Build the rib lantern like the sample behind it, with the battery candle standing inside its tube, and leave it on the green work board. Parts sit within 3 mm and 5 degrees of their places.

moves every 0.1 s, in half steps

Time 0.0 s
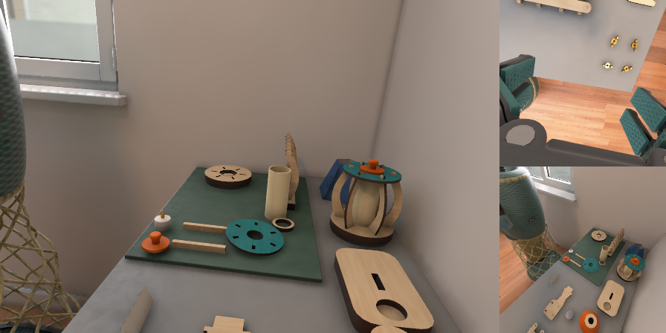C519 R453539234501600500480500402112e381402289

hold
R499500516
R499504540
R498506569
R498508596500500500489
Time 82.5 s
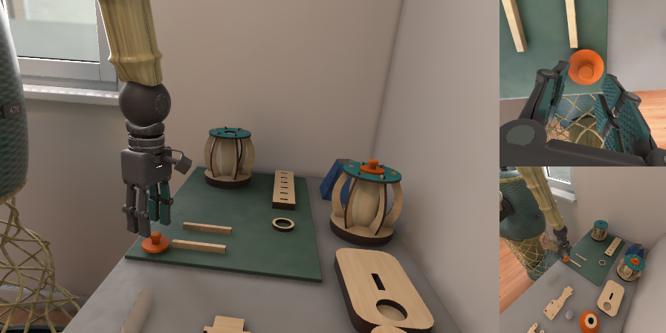C519 R455580391500600500456500410044e435406365

R500534500
R499528501
R499518501
R500510500
hold
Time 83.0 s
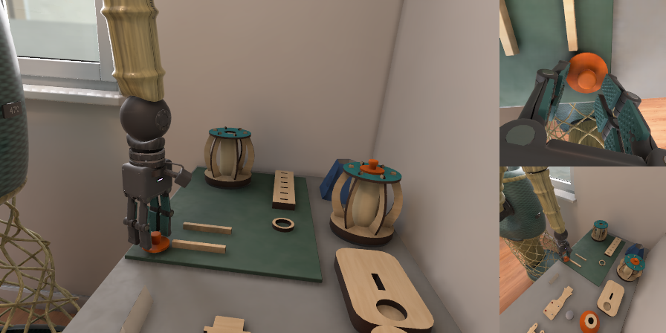C519 R455585391500600500456500410044e439410373

hold
R500500500500498500472
hold
R500500500500500500500
hold
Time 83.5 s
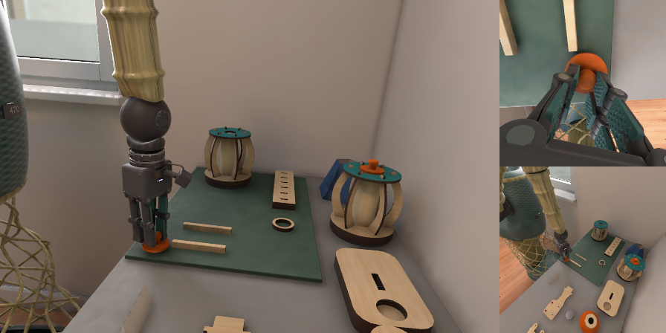C519 R455586391500600500456500410020e439410373

hold
hold
R499498501500500500495
hold
hold
R500500500
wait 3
R500492500
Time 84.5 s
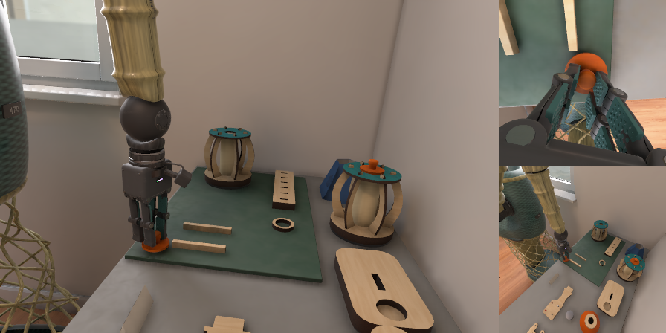C519 R455585391500600500456500410020e439410373

R500482500
R499468499
R500454503
R505442518e468468440
R513436539e468470443
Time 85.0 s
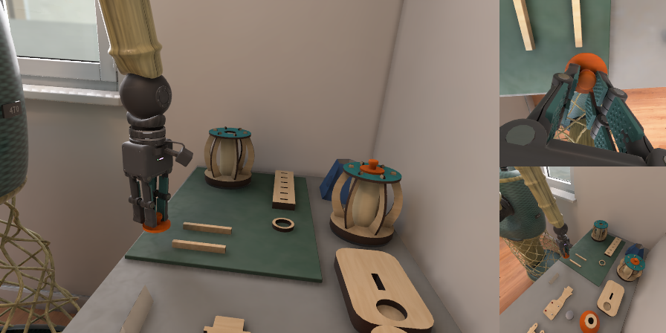C519 R456574393500600500456500410020e432404363

R520434564e472478460
R526432584
R528436594
R529442598
R531448602e503502517
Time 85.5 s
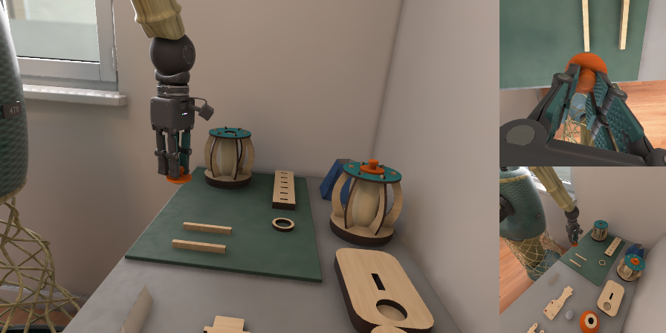C519 R463557417500600499456500410020e426399360

R531452602e509506522
R531456605e510510534
R531460608e512512541
R533464609503500500500
R533466609
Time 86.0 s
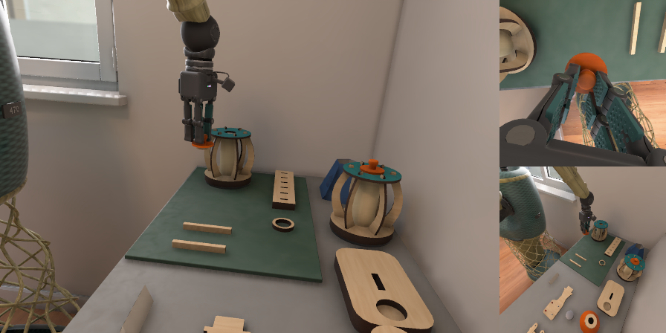C519 R471545445500600500456500410020e429402370

R533472609
R534474610e517526562
R534480610e521532563
R533486609e520536567
R531494605e520538570
